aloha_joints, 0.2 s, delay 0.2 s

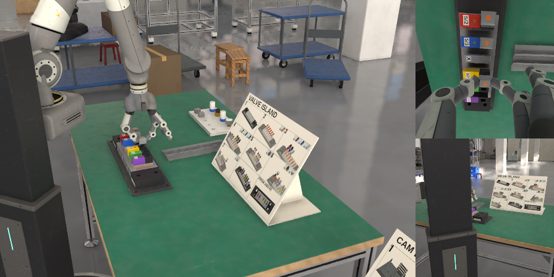R joints 25 25 -9 142 12 17 -7, 332 -183 116, 0 0 -100, 69 -73 0, 19, tips 0 -22 175, 30 95 176, 0 20 178, -30 97 176. Torso joints 865. Base. Camera -970 -951 809, 84 33 -42, 37 -93 0
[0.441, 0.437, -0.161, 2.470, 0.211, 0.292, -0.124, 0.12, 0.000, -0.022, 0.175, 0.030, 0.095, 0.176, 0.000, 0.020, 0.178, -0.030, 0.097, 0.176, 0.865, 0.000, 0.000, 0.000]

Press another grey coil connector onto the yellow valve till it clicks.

[0.444, 0.448, -0.155, 2.470, 0.222, 0.280, -0.118, 0.03, 0.000, 0.007, 0.162, 0.030, 0.095, 0.176, 0.000, -0.023, 0.153, -0.030, 0.097, 0.176, 0.865, 0.000, 0.000, 0.000]
